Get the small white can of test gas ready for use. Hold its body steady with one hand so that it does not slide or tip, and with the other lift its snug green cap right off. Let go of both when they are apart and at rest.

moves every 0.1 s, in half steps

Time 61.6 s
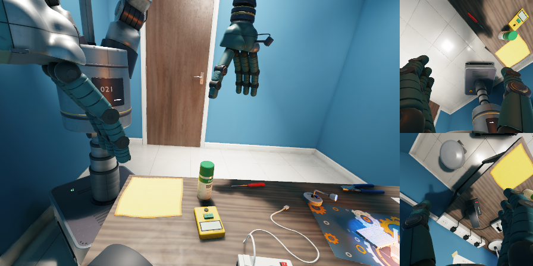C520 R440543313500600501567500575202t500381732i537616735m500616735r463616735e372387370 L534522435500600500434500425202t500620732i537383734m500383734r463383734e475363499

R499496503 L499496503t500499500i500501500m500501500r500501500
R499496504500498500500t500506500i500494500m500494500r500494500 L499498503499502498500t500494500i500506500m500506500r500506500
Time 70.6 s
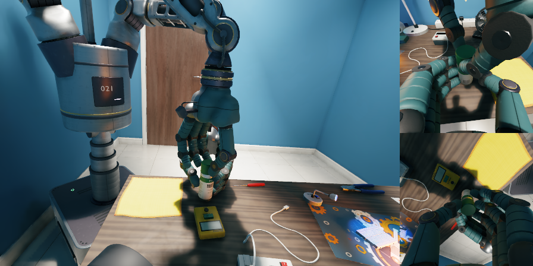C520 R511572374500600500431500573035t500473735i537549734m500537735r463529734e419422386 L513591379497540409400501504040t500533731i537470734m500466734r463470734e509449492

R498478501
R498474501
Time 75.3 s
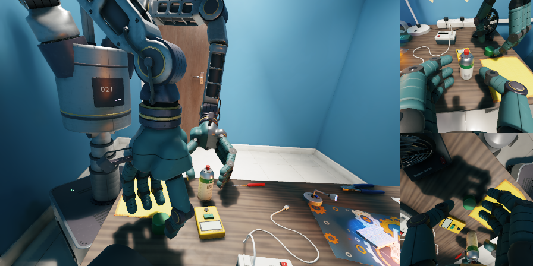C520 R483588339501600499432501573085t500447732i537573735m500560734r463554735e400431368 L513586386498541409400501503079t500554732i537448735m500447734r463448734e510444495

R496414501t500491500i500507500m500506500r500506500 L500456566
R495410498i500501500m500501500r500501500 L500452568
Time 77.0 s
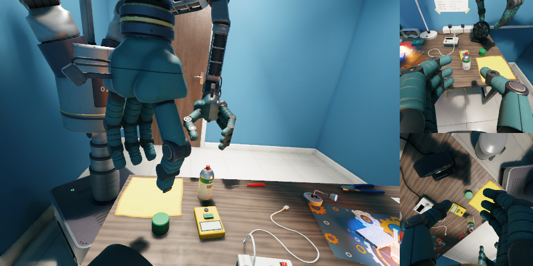C520 R478552333500600500431500573087t500441732i537558735m500556735r463557735e389406368 L514564413497541409400500503081t500555731i537447735m500447734r463447734e513419513

R498496501
hold
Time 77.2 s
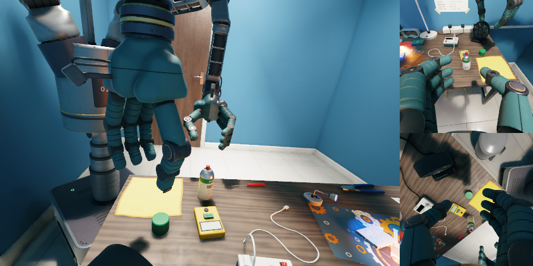C520 R478552333500600500431500573087t500441732i537557735m500556735r463557735e389406368 L514564413497541409400500503081t500555731i537447735m500447734r463447734e513419513

hold
hold
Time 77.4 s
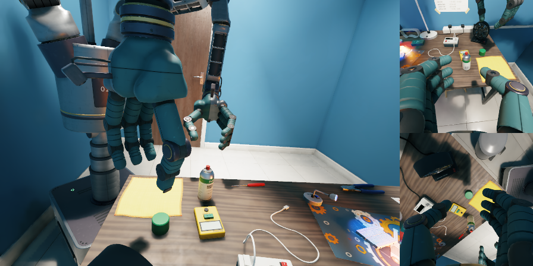C520 R478552333500600500431500573087t500441732i537557735m500556735r463557735e389406368 L514564413497541409400500503081t500555731i537447735m500447734r463447734e513419513

hold
hold
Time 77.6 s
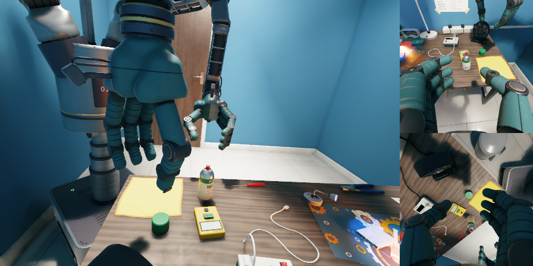C520 R478552333500600500431500573087t500441732i537557735m500556735r463557735e389406368 L514564413497541409400500503081t500555731i537447735m500447734r463447734e513419513

done
